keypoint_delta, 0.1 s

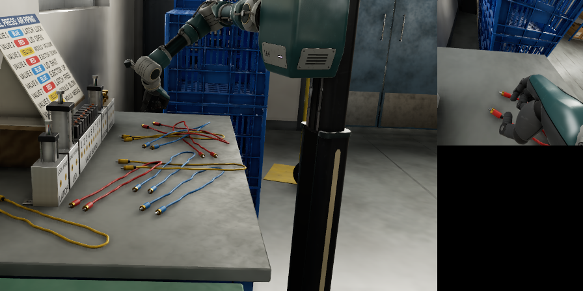R -240 425 1856, -27 95 17, 52 0 85, 12, tips 18 28 106, 17 67 108, 6 43 74, -10 40 66, -21 39 60. Base. Camera 492, 1 28 96, 100 -5 0

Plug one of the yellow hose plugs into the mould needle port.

R509506498488495505495495511t500500500i500500500m500500500r500500499l501499500 B500500501
